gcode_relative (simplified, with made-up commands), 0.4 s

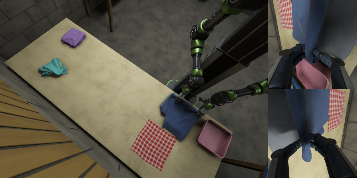R 341 -115 111, 66 -1 -75, 75 -1 66, 3, tips 0 -26 144, 12 -6 144, -12 -6 143. L 333 84 98, 67 0 -75, -75 1 -67, 3, tips 0 7 143, 12 -13 146, -12 -14 146. Base. Camera 837 -302 1113, -33 -14 -93, -59 80 8

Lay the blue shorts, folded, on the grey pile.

T1 G91 G1 X-21.2 Y-0.3 Z-19.3 A-0.3 B-2.4 C-0.2 S0.0
T2 G91 G1 X-21.3 Y0.1 Z-20.7 A-0.2 B-2.9 C-0.4 S0.0
